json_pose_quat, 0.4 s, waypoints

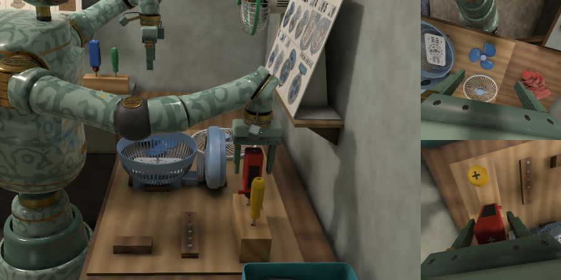R 628 -295 186, 0 -1 -100, -100 1 0, 68. L 351 211 310, 0 0 -100, 0 100 0, 110. Base. Camera 449 -1219 700, 7 90 -43, 100 -6 4
{"right": {"position": [0.628, -0.295, 0.186], "rotation": [0.004, 0.705, -0.709, 0.001], "gripper": 0.068}, "left": {"position": [0.351, 0.211, 0.310], "rotation": [0.002, -0.001, 1.000, 0.001], "gripper": 0.110}, "base": [0.000, 0.000, 0.000]}

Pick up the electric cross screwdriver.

{"right": {"rotation": [0.000, 0.705, -0.710, 0.000], "gripper": 0.028}}
